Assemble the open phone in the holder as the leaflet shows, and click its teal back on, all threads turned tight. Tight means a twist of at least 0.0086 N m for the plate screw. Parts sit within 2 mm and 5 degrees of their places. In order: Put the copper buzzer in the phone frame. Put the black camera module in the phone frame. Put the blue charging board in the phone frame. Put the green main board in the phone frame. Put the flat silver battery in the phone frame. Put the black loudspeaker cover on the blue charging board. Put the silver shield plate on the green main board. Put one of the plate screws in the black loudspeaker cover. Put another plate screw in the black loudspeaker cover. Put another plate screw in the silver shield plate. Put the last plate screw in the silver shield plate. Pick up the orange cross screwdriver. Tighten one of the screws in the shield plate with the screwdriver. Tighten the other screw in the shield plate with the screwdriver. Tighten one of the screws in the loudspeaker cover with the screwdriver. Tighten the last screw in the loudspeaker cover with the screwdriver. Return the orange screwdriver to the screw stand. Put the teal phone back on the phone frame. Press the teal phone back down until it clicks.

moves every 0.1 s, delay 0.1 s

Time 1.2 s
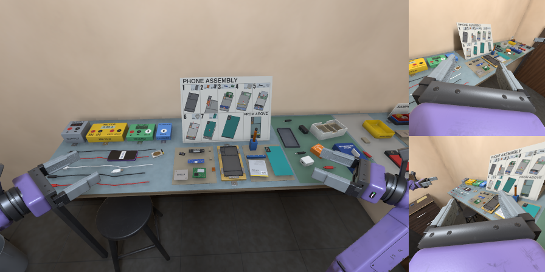C542 R577600331419508559559513580094e568649263 L429598325562511578578504438094e372584202

hold
B504500496
B513500484
B525499467
R501502504 L501502505 B537498452
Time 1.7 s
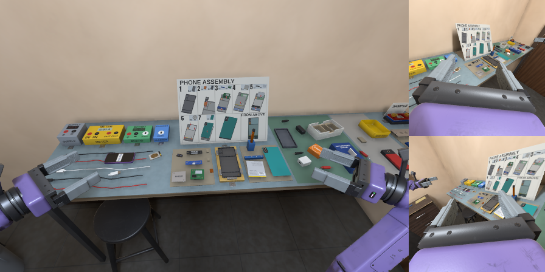C542 R577599332419507559559513580094e567649264 L429598326561510578578504438094e372585201

B546498441
B553497435
R501500500 B556496429
R501500499 B556496428
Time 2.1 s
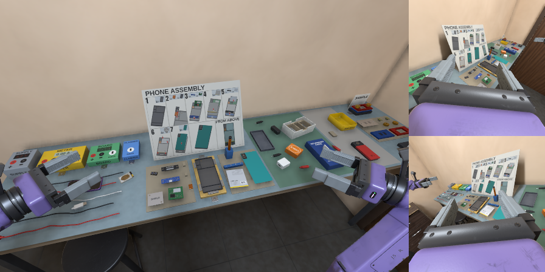C542 R577600331419508559559513580094e567649262 L429598326562510578578504438094e373584196

B552497434
B546497443
B538498453
B527499467
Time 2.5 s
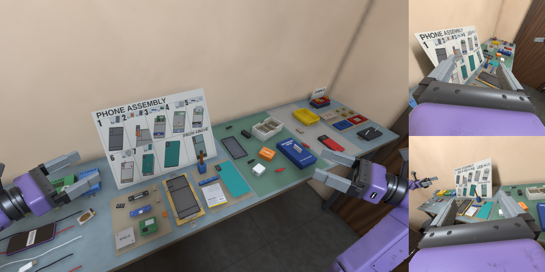C542 R577600331419508559559513580094e568649261 L429599325562511578578504438094e372584197

R500499498 B514499484
R499498498 L499498496
L499498495
hold
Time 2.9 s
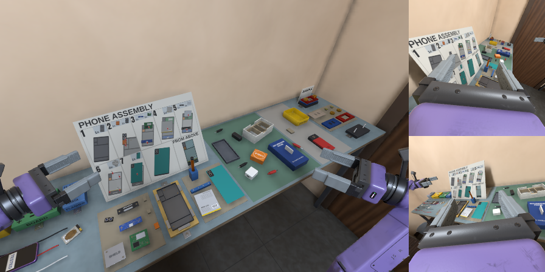C542 R577600331419508559559513580094e568649263 L429599325562511578578504438094e372584202

hold
hold
hold
hold
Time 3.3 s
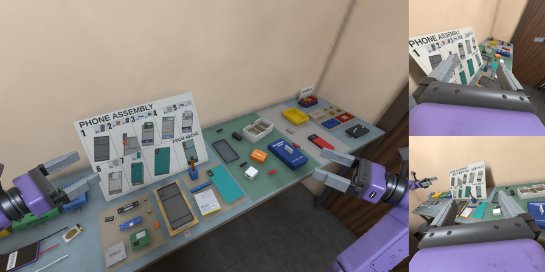C542 R577600331419508559559513580094e568649263 L429599325562511578578504438094e372584202

hold
hold
hold
B500500500
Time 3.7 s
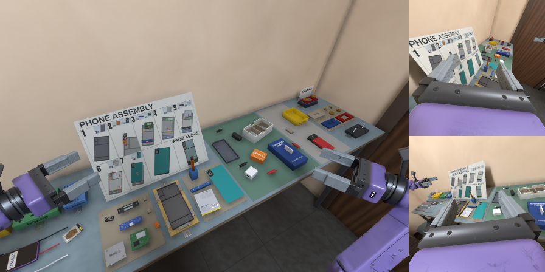C542 R577600331419508559559513580094e568649263 L429599325562511578578504438094e372584202

R501499500
R503497500502501500500
R505493500504502500500
R508490501506503501500
R511486501508505501500
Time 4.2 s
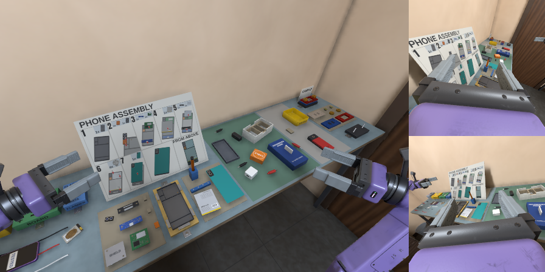C542 R578599331420507559560512579094e568649264 L429599325562511578578504438094e372585202

R515482500510506502500e492495516
R518479499512508502500e490493520
R522476498514509502500e489492523
R524474497516510503500e488490525
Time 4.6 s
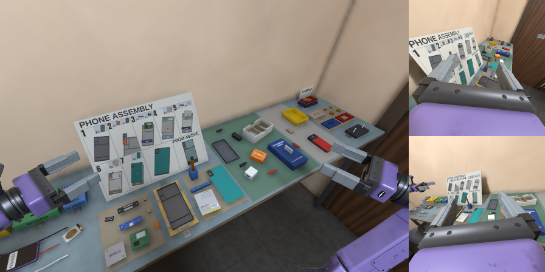C542 R582594331424499565565505576094e566648268 L429599325562511578578504438094e372585202

R527472495518511503500e488488527
R530472493519513504500e486486530
R532472490521515505500e485483532
R534472488522516506500e483480533
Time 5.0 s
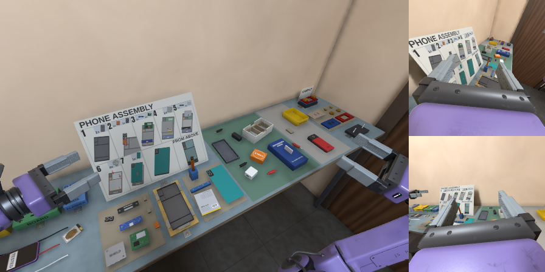C542 R591585330433483572574493567094e562644277 L429599325562511578578504438094e372585202

R535474485522517507500e482476535
R536476482523518508500e481471536
R537480480523519509500e480468536
R537485478523521510500e480463536
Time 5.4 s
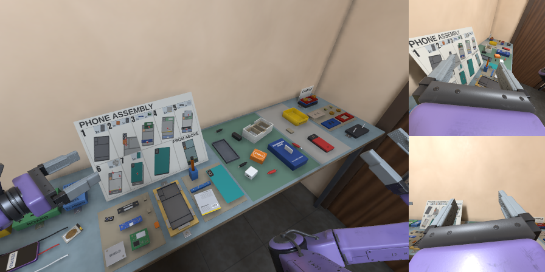C542 R603576325449460576586484549094e556637288 L429598325562511578578504438094e372585202

R535490477523521512500e479459535
R533496477522522513500e478454534
R531501478521522516500e478449532
R530509481519522519500e478445530
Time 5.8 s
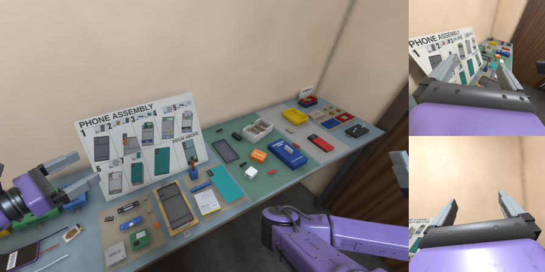C542 R615572318474435571596486523094e549624300 L429598325562511578578504438094e372585202

R531518483517521525500e480440527
R533530487514519532500
R532543491512516540500
R526554496511513545500
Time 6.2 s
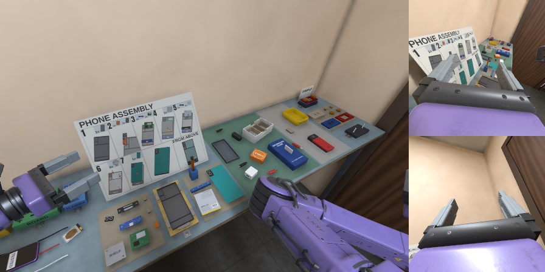C542 R625577312510420559599511498094e543605309 L429598325562511578578504438094e372584202

R516558499509514545500
R504555496503522538500e494423505
R493545489492532529500e499421499
R485537481480539523500e505420493
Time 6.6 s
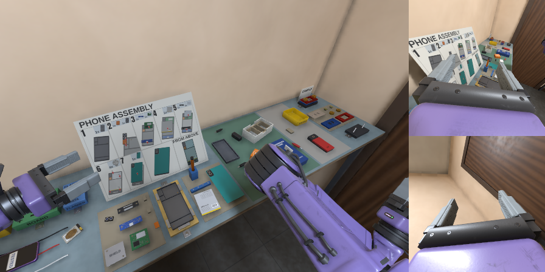C542 R632595311557431544581557484094e539582312 L429599325562511578578504438094e372585202

R482536480475537524500e515420489
R482547486484527535500e534420486
R480561501506514549500e557425483
R473570521529505559500e575433478
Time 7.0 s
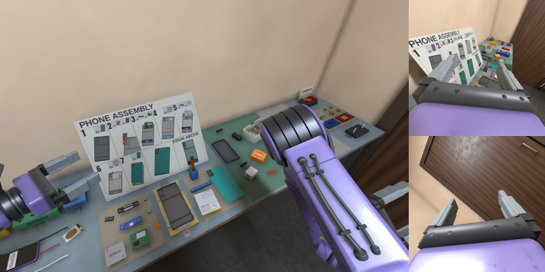C542 R627608305589461526546568444094e543556310 L429599325562510578578504438094e372584202

R460568540547503563500e585443471
R444555558556504565500e589454463
R428533573560505565500e590466456
R416508584563507566500e588478452
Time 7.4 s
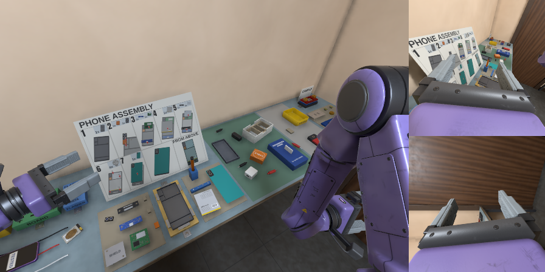C542 R615630314596520518484596478094e568536302 L429598325562511578578504438094e372585202

R409488586563511566500e580493456
R414480574558516563500e562506468
R425485554548521556500e542514484
R437496534538525550500e525517498
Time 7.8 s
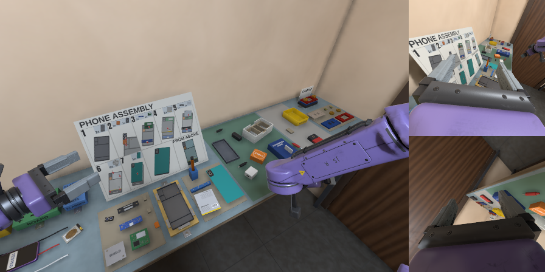C542 R586630341566563540425552541094e594531289 L429598325562510578578504438094e372585202

R445506521529527545500e514518507
R450511514523528543500e509518511
R454513510519529541500e507519512
R457512507516530540500e506518511
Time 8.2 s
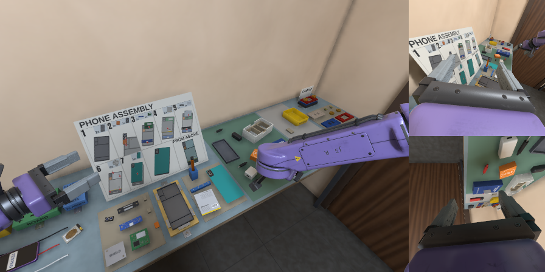C542 R566630350541575552430489571094e600536289 L429599325562511578578504438094e372585202

R459510506513530539500e506518510
R460508505510530539500e506518509
R463507505508530538500e506517508
R465506504506529536500e505517508
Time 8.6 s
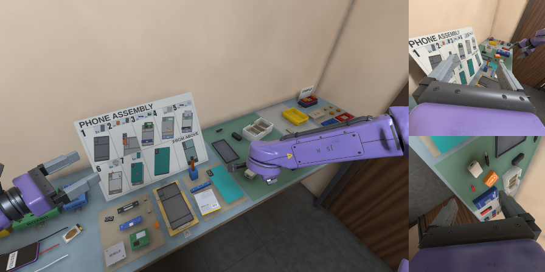C542 R551632353523581554470453583094e601541293 L429598325562511578578504438094e372584202

R468504503504529534500e505516507
R470502503503528533500e505515506
R472500504502527531500e504514506
R474499504501525530500e505513504
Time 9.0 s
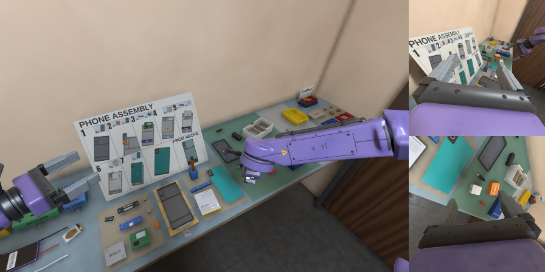C542 R539632354508584554519446582094e602546295 L429598325562511578578504438094e372584202

R476498503500523528500e505513504
R479497503499522526500e505512503
R481495503499520524500e504510502
R483495503498519521500
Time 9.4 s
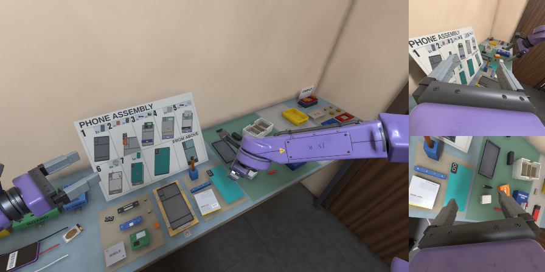C542 R530632356494584554561460569094e604551297 L429599325562511578578504438094e372585202

R484495503498517519500
R487496503498515517500
R489496503498513515500
R491497502498511513500
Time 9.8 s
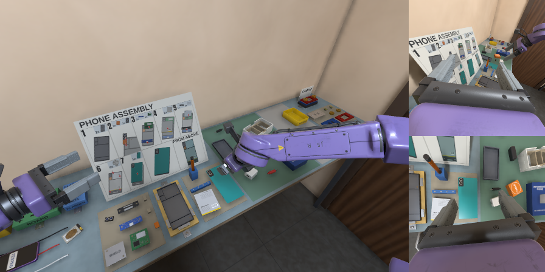C542 R525630357487583554578475557094e605553297 L429599325562511578578504438094e372585202

R492496502499509511500
R494497501499507509500
R495497501499505507500
R497499501499503504500
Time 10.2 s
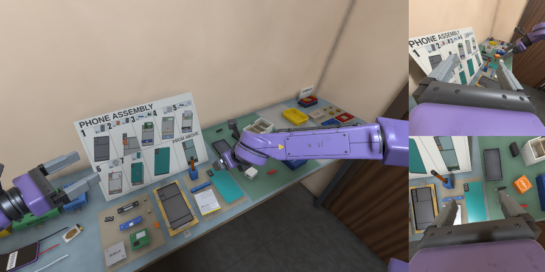C542 R523629357482582554587488548094e606555298 L429599325562511578578504438094e372585202

hold
R500500500500501501500
R500500500
hold
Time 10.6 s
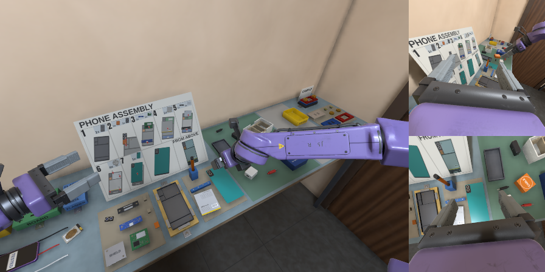C542 R522629358481582554589491545094e606556298 L429599325562511578578504438094e372585202

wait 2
L500499502499499499500
L500496506497497497500
L500493512494494495500
L502490519491490491500
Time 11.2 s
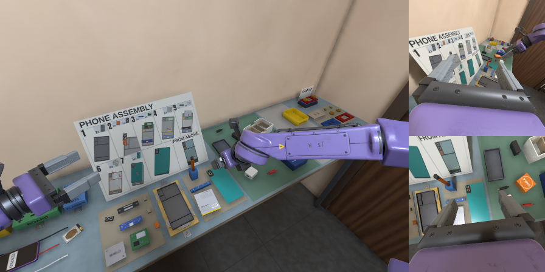C542 R522629358481582554589491545094e606556298 L429598326561511579579502439094e372584203

L505491526486486488500
L510495531481482486500
L517504532477479485500
L526515529472477485500
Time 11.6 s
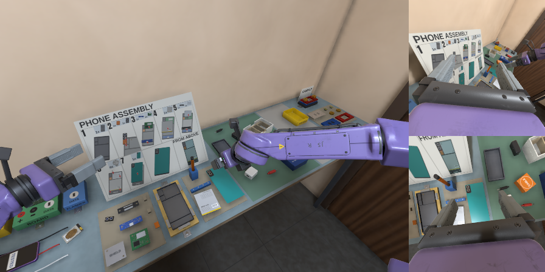C542 R522629358481582554589491545094e606556298 L430595334551515585586485451094e371573210

L535529521468476486500e514458558
L542541508464476489500e521460562
L548552493462477492500e526468563
L550558478461479496500e530474562
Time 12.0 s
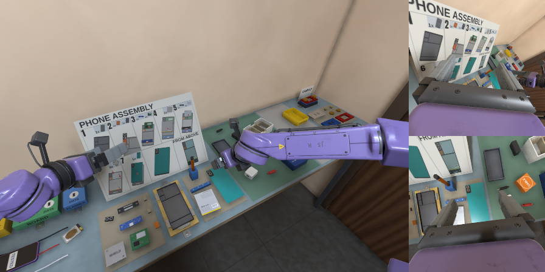C542 R522629358481582554589491545094e606556298 L439602342533538587590458484094e374559228

L548557466463481499500e531481557
L542551459467485502500e530487549
L534542458472488503500e527492539
L525530464479492503500e521496528
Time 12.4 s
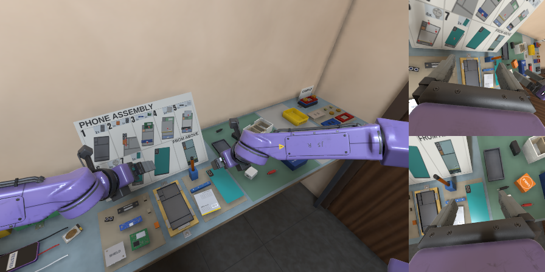C542 R522629357481582554589491545094e606556298 L455621333517570569587457523094e384552248

L515518476486495502500e514498517
Re498496500 L507509487e507499508
Le503500503
hold
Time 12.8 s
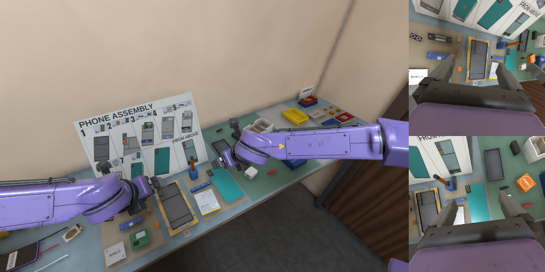C542 R522629358481582554589491545094e606556298 L462629324510583555586465538094e389551255

L500500500
hold
hold
hold
L500504499498500501494
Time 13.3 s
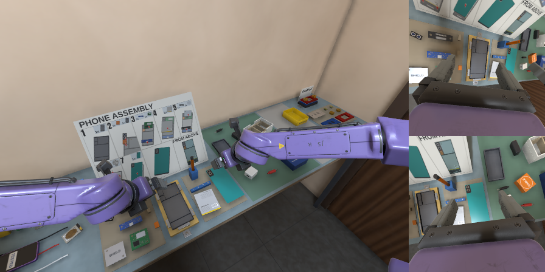C542 R522629358481582554589491545094e605555298 L462629324510583555586465538094e389551255

L500509498496500501483
L501515496492500502500
L501520495489500502488
L501523493485500503500
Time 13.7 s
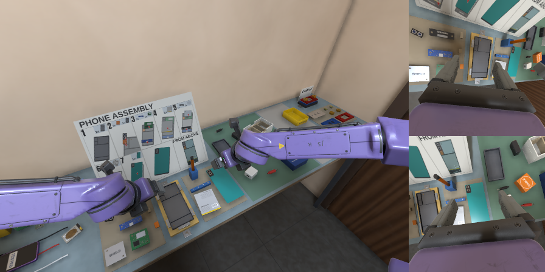C542 R522629358481582554589491545094e606555298 L462633323508587549586469540065e391551258

L500526492482500504488
L500526491480500504500
L501525491479500504488
L501525491479500504500
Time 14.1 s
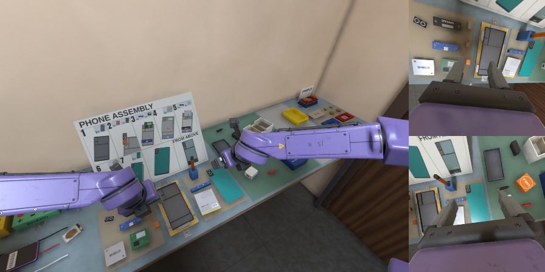C542 R522629358481582554589491545094e606555298 L462640321505595532587480545041e395553262

L501525491479500504489
L501524491482500503500
L502521492484500502495
L501517494489500502500
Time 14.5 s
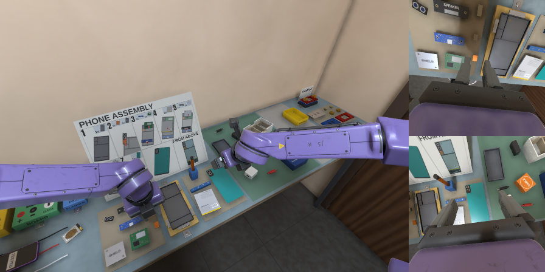C542 R522629357481582554589491545094e605555298 L463649318501600509588495548025e400556269

L501513496492500502500
L500509497
hold
hold
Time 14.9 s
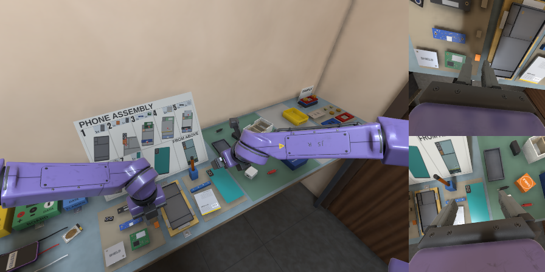C542 R522629358481582554589491545094e605555298 L463653316499600500588500548025e403559272

L500500500
hold
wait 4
L501505500
L501511500
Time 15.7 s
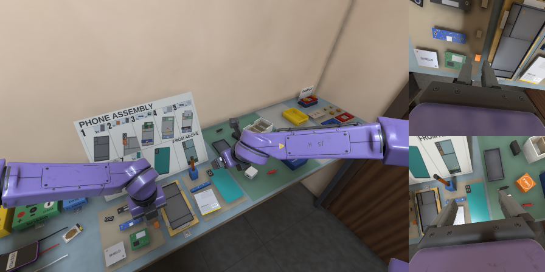C542 R522629358481582554589491545094e606555298 L463653316499600500588501548025e404559273

L502519500
L502523500
L502522500500500499500
L501518500
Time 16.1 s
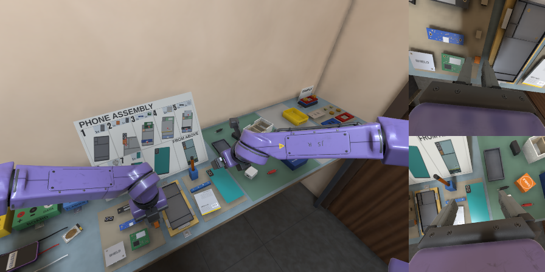C542 R522629358481582554589491545094e606555298 L464658316499600500588501548025e405562274

hold
hold
hold
L500500500500500500493
